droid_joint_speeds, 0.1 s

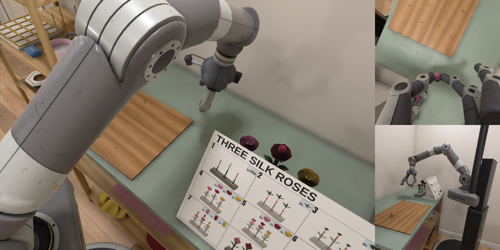R joints 1 40 33 84 -32 77 -41, 601 261 188, -15 15 -98, 65 76 2, 12, tips 0 -19 176, 30 94 176, 0 17 178, -30 94 176. Torso joints 766. Camera 268 -271 764, 31 60 -74, 91 -42 3

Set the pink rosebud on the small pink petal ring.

[0.27, 0.02, -0.07, -0.20, -0.08, 0.28, -0.46, 1.00, 0.000, 0.000, 0.000, 0.000, 0.000, 0.000, 0.000, 0.000, 0.000, 0.000, 0.000, 0.000, 0.000]
